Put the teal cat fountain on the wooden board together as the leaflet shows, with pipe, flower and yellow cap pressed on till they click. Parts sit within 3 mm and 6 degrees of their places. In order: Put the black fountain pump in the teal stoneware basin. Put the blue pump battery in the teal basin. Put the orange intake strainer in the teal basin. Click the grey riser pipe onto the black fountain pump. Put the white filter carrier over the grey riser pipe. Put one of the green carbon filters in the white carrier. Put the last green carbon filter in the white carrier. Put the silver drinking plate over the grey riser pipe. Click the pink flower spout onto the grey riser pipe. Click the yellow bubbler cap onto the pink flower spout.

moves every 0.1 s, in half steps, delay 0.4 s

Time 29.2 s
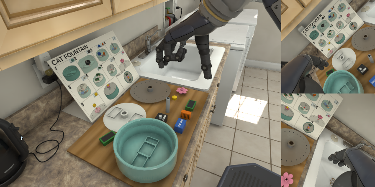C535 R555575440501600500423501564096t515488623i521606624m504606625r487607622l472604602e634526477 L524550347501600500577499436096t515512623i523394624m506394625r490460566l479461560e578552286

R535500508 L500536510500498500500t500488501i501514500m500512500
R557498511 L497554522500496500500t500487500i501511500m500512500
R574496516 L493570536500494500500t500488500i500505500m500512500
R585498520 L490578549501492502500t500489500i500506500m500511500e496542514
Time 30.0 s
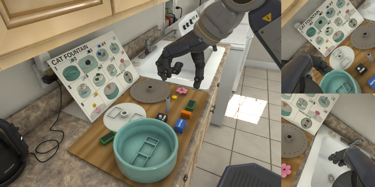C535 R569574443500600500423500564096t515488623i521606624m504606625r487607622l472604602e644524486 L522564352501600500579499439064t515492624i524414625m506414625r490460566l479461560e579562288

R576500516e555506528 L484580556500492503500t500493500i500506500m500505500r500500499l500500499
R558498512 L487582554500492503500t500503500i500499500m500500501r500500501l500500501
R539498507 L489584550501492502500t500502500i500499500e492540532
R519500505 L488582540500492500500m500498500e497536525
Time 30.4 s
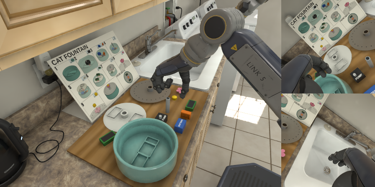C535 R587574447499600500423499564096t515488623i521606624m504606625r487607622l472604602e655522492 L519580364501600500582499443055t515487624i524417625m506418625r490460566l479461560e576569293

R507500502 L491578530e503536523
L496560518501498502500l500500499e510530515
L501540507e511522507
L503518500
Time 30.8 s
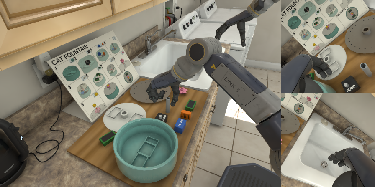C535 R599574450499600500423499564096t515488623i521606624m504606625r487607622l472604602e665523497 L515598376500600500586500448052t515486624i524419625m506420626r490460566l479461560e573578300

hold
hold
hold
hold
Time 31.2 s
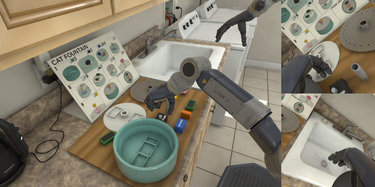C535 R600574450500600500423500564096t515488623i521606624m504606625r487607622l472604602e666523497 L513613381500600500587500451054t515488624i524419625m506419625r490460566l478461559e575585303

hold
R504498499
L504496499
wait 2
L503500500
L503510500498498501500
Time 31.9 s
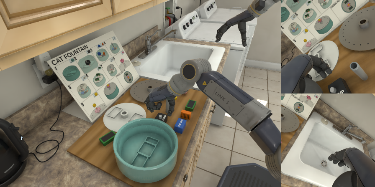C535 R600574450500600500423500564096t515488623i521606624m504606625r487607622l472604602e666523497 L513613381500600500587500451054t515488624i524419625m506419625r490460566l478461559e575585303

L502520499
L502526499
L502528499t500499500
L503526500t500494500i500503500m500503500r500500499
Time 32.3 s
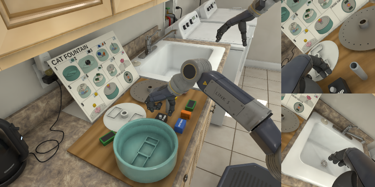C535 R600574450500600500423500564096t515488623i521606624m504606625r487607622l472604602e666523497 L514613381500600500587500451054t515488624i524419625m506419625r490460566l478461559e575585303

L503518500t500496500
L504510499t500489500i500511500m500511500
L503504500t500496500i500506500m500506500
L503502500t500493499m500503499
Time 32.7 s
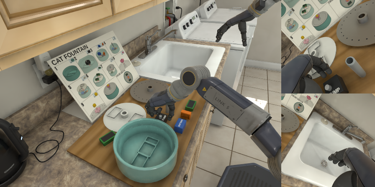C535 R600574450500600500423500564096t515488623i521606624m504606625r487607622l472604602e666523497 L513620380500600500587500451052t515486624i524419625m506419625r490460566l478461559e578588304

Lt501486497i499505499m500505498r500500497l501500498
Lt502479495i499509498m500509497
L502498499r500500497l501499497
L502496499t502480495i499511498m500511497r500500497
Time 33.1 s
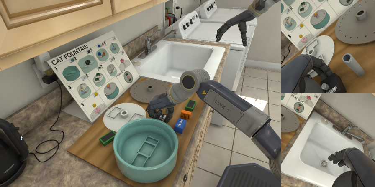C535 R600574450500600500423500564096t515488623i521606624m504606625r487607622l472604602e666523497 L513622380500600500587500451039t515480624i524427625m506427625r490460566l478461559e579589304

L502488499l500500498
L503478500r500500497l500500498
L503464500l500500498e483478495
L502448496r500500497l500499498
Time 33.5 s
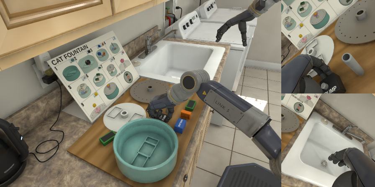C535 R600574450500600500423500564096t515488623i521606624m504606625r487607622l472604602e666523497 L514622380500600500587500451035t515477624i524427625m506427625r490460562l479460556e579589304

L497430487
L491420476m499510498r499499498l500499498
L484424457
L477440439e502462473
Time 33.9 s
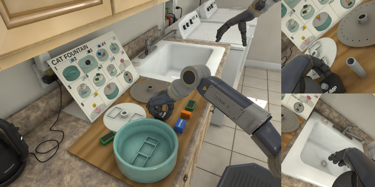C535 R600574450500600500423500564096t515488623i521606624m504606625r487607622l472604602e666523497 L513614380499600500587500451035t515477624i524428625m507428625r491460559l479460553e576585303

L472468423r500499499l500499499e516476469
L467494414e527496473
L467520416e531510481
L469540422t501480495r500498499e531516488
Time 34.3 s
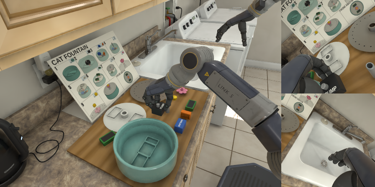C535 R600574450500600500423500564096t515488623i521606624m504606625r487607622l472604602e666523497 L510600373499600500587500451035t515477624i524427625m506428625r490459557l478459552e574579300

L475554436e529524495
L481556451e524526499
L491548469e517522502
L497536487e511516504
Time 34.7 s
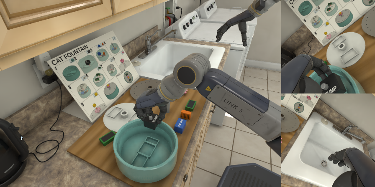C535 R600574450500600500423500564096t515488623i521606624m504606625r487607622l472604602e666523497 L503601355500600500587500451035t515477624i524428625m506428625r490458556l478458551e579577294

L502518496
hold
hold
hold
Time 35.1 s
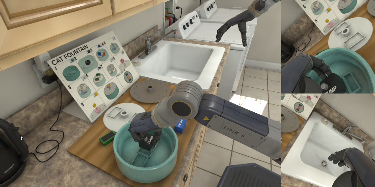C535 R600574450500600500423500564096t515488623i521606624m504606625r487607622l472604602e666523497 L499613345500600500587500451035t515477624i524428625m506428625r490457556l478458551e585582293

L501500502497500502500
L501504502495500504500
L504504502
L504504502
L503504500
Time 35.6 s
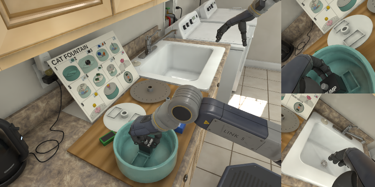C535 R600574450500600500423500564096t515488623i521606624m504606625r487607622l472604602e666523497 L499615345500600500587500451035t515477624i524428625m506428625r490457556l478458551e586584294

L503506500
L503506500
L503508500
L503508500
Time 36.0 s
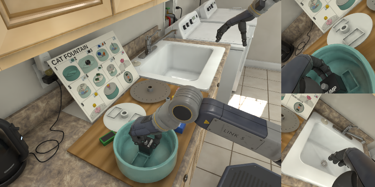C535 R600574450500600500423500564096t515488623i521606624m504606625r487607622l472604602e666523497 L498616345498600498587500451035t515477624i524428625m506428625r490457556l478458551e586584294

L504508499
hold
L503498500
hold
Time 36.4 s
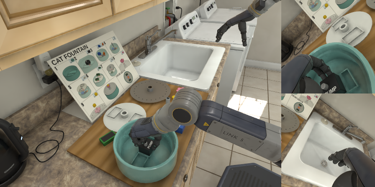C535 R600574450500600500423500564096t515488623i521606624m504606625r487607622l472604602e666523497 L498618345498600498587500451035t515477624i524428625m506428625r490457556l478458551e587585294

hold
Lt500490498i500505499m500505498
L503496500t500499500i500500501m500501500
Lt500501500i500498500m500499500
Lt500502500i500497500m500497500
Lt500503500i500496500m500496500
Lt500505500i500496500m500496500r500501502l500501501
Lr500504504l501502505
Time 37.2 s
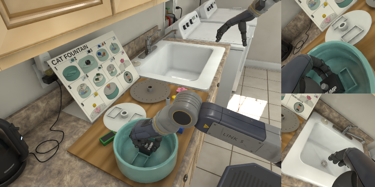C535 R600574450500600500423500564096t515488623i521606624m504606625r487607622l472604602e666523497 L498619345498600498587500451037t515479624i524427626m506427626r490457556l478458551e587586295

Lr500501505l500501503
L503496500r500501503l501502504
L503484500r500499504l501502503
L504468502t500499500i500501500m500501500r500500504
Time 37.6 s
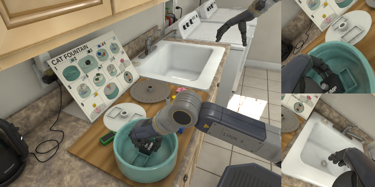C535 R600574450500600500423500564096t515488623i521606624m504606625r487607622l472604602e666523497 L499619345498600498587500451046t515483624i524422626m506422626r490458557l478459552e587586295

L512450508498500501500l500500502
L525440519496500501500r500500502e488472489
L547442534494500502500l500500501e493476488
L564452549494500502500r500501501l500500501e497486492
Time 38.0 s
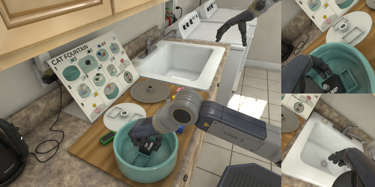C535 R600574450500600500423500564096t515488623i521606624m504606625r487607622l472604602e666523497 L499617345498600498587501451048t515485624i524422626m506422626r490459562l479461557e587585294

L576470557492500503500r500501501e497496500
L578488560491500505500e494502505
L578506560491500505500e493510511
L574520558492500503500e492516516
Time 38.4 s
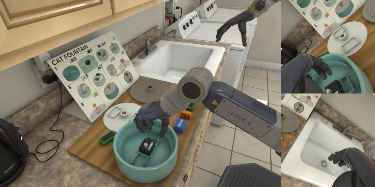C535 R600574450500600500423500564096t515488623i521606624m504606625r487607622l472604602e666523497 L507604352496600494587500451046t515484624i524422626m506423626r490459565l479461559e585580292

L564536551494500502500e498524520
L552548540494500502500e505530519
L533546522e510526513
L516536510e512518506
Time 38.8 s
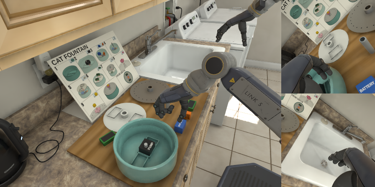C535 R600574450500600500423500564096t515488623i521606624m504606625r487607622l472604602e666523497 L522604364493599488587500451046t515484624i524422626m506423626r490460566l478461559e585581293

L507520502
L503506500
hold
hold
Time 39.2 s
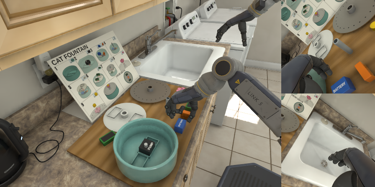C535 R600574450500600500423500564096t515488623i521606624m504606625r487607622l472604602e666523497 L531614371492598485588500452046t515484624i524422626m506423626r490460566l478461559e586587296

L502510499
L502522499i500501500m500501500
L503526500t500495499i500503499m500503499
L503524500t500497500i500504500m500504500
L502516499t500490500i500511500m500511500
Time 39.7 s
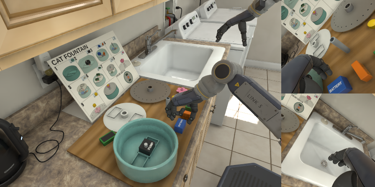C535 R600574450500600500423500564096t515488623i521606624m504606625r487607622l472604602e666523497 L531615371492598485588500452046t515484624i524422626m506423626r490460566l478461559e587588297

L502506499t500490500i500511500m500511500
Lt500491500i500506500m500505500
L503500500t500499499m500502499
Lt501490497i499506498m500505497r500500498l501499499
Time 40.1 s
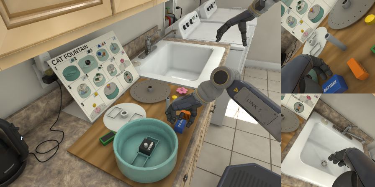C535 R600574450500600500423500564096t515488623i521606624m504606625r487607622l472604602e666523497 L531621371492598485588500452041t515481624i524425625m506425625r490460566l478461559e590591297

Lt502482495i498510497m500510496r500500497l501499497
Lt502479494i498510497m500510496
Li499510497r500500497l501500498
L503492500r500500497l500500498
L503484500m499510497l500500498
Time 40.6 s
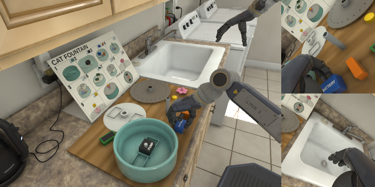C535 R600574450500600500423500564096t515488623i521606624m504606625r487607622l472604602e666523497 L531622371492598485588500452028t515475624i524433625m506433625r490460565l479461558e590591297

L502468499r500500497l500500498
L500450497
L493432491r500499497l500499498e464466493
L480418478e462452487
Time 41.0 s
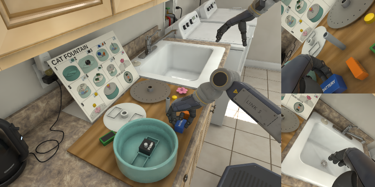C535 R600574450500600500423500564096t515488623i521606624m504606625r487607622l472604602e666523497 L531621371492598485588500452027t515475624i524433625m506433625r490460561l479460555e590591297

L464418465
L449434449r499499499l500499499
L436458436
L430480431e508482484
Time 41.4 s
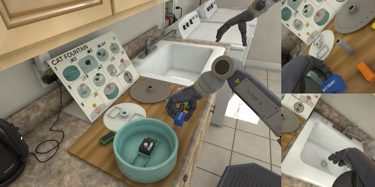C535 R600574450500600500423500564096t515488623i521606624m504606625r487607622l472604602e666523497 L529609369492598485588500452027t515475624i524433625m506433625r491459558l479460553e585587296

L428498429r500499499e510488487
L428512429e508494491
L428524429e505500496
L431532432e501504502
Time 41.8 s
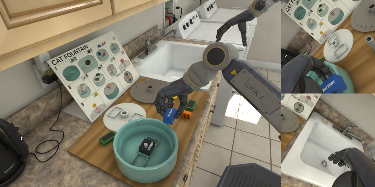C535 R600574450500600500423500564096t515488623i521606624m504606625r487607622l472604602e666523497 L517597357492599485587500452027t515475624i524433625m506433625r490458557l478459552e582578293

L443540441e499508506
L458550457e501516507
L476550476e505522509
L493544491e506520508
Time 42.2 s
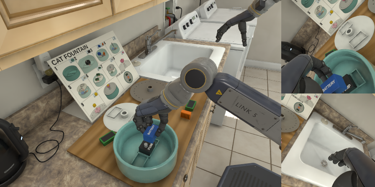C535 R600574450500600500423500564096t515488623i521606624m504606625r487607622l472604602e666523497 L498602340492599485587499452027t515475624i524433625m506433625r490458556l478459551e584576291

L502530499
L506512501
hold
hold
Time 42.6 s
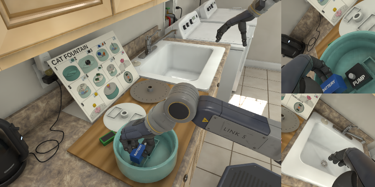C535 R600574450500600500423500564096t515488623i521606624m504606625r487607622l472604602e666523497 L491612333492599485587500451027t515475624i524433625m506433625r490458556l478459551e584579292

hold
L501502502498502501500
L501506502497502502500
L502506503
L503504500
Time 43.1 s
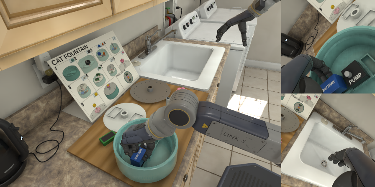C535 R600574450500600500423500564096t515488623i521606624m504606625r487607622l472604602e666523497 L492615333492598485588500452027t515475624i524433625m506433625r490458556l478459551e585581292

L503504500
L503504500
L503506500
L503508500
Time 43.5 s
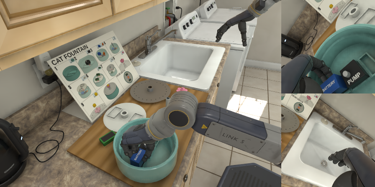C535 R600574450500600500423500564096t515488623i521606624m504606625r487607622l472604602e666523497 L491616334491598483587500451027t515475624i524433625m506433625r490458556l478459551e585582293

L503508500
L503508500
hold
hold
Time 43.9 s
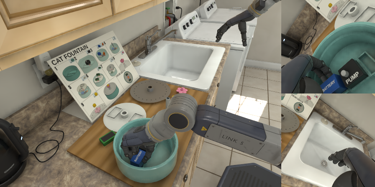C535 R600574450500600500423500564096t515488623i521606624m504606625r487607622l472604602e666523497 L491618334491598483587500451027t515475624i524433625m506433625r490458556l478459551e586583293

Lt501484496i499508498m500507497r500499500
L503498500t500495499i500503499m500503499r500499500
Lt500501500i500499500m500499500r500501500
Lt500502500i500498500m500498500r500501500
Lt500503500i500497500m500497500
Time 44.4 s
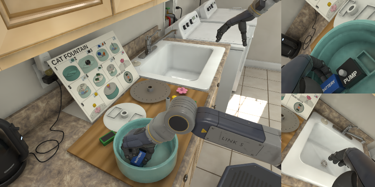C535 R600574450500600500423500564096t515488623i521606624m504606625r487607622l472604602e666523497 L491619334491598483587500451028t515475624i524433625m506433625r490457556l478459551e586584294

Lt500504500i500496500m500496500
Lt500504500i500495500m500495500r500500503l500501501
Lt500502500r500501504l501502506
L503494500r500501507
L504482499l500501502
L507466502t500504500i500496500m500496500r500501504l500500502
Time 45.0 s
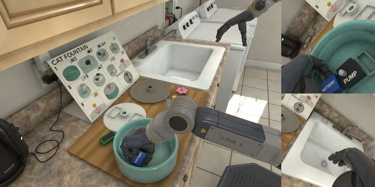C535 R600574450500600500423500564096t515488623i521606624m504606625r487607622l472604602e666523497 L491619334491598483587500451036t515480624i524429625m506429625r490458556l478459551e586584294

L518450516503500500500t500507500i500493500m500493500r500500502
L532442534504500499500r500500502e493478491
L548446551505500496500l500500502
L562456566505500496500
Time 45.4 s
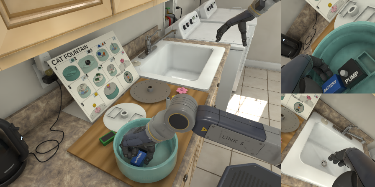C535 R600574450500600500423500564096t515488623i521606624m504606625r487607622l472604602e666523497 L492617334491598483587500451041t515481624i524426625m506426625r490459563l478461556e586583293

L569470571505500496500
L570480572506500495500e495504507
L570488575508500494500e492506509
L571494576508500497500e490510513
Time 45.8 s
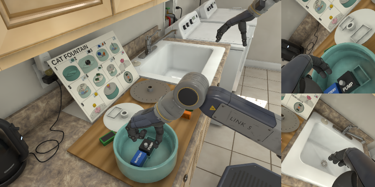C535 R600574450500600500423500564096t515488623i521606624m504606625r487607622l472604602e666523497 L499606342492599486587500451054t515488624i524419625m506419625r490460566l478461559e585580291

L573500575508500497500e490514516
L571506574506500495500
L571514574506500495500
L568522573506500495500
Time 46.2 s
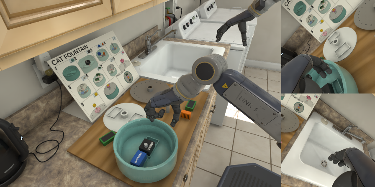C535 R600574450500600500423500564096t515488623i521606624m504606625r487607622l472604602e666523497 L514602359495599491587500451054t515488624i524419625m506419625r490460566l478461559e584581293

L562534566506500495500e495530529
L552544553506500498500e504530525
L535544534504500499500
R504498499 L518538516
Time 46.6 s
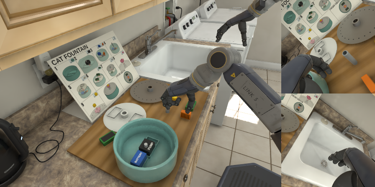C535 R600574450500600500423500564096t515488623i521606624m504606625r487607622l472604602e666523497 L530605376498600496587500451054t515488624i524419625m506419625r490460566l478461559e582585298

L507520505
hold
hold
L502510499
